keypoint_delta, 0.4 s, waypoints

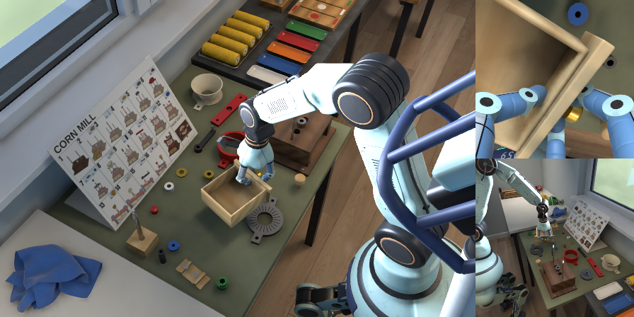R 45 1068 782, -3 100 -5, 73 5 69, 14, tips 0 -16 145, 12 8 145, -11 8 145. Base. Camera 1190, 0 78 62, 100 0 0

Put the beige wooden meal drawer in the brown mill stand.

R643476516490502515517500491t500527483i472478475m528478475 B500500500
